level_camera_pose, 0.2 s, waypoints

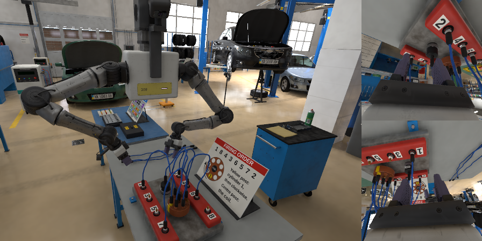R -268 573 867, 38 89 23, -52 0 85, 53. L -42 634 1023, -24 90 -36, 83 0 -56, 53. Base. Camera 849, 1 37 93, 100 -4 0
R433643467538589523448500585053 L489659506476590464583500444053 B500500500

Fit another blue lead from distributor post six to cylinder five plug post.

R423647478532593518451500587059 L499657515480594472581500442059
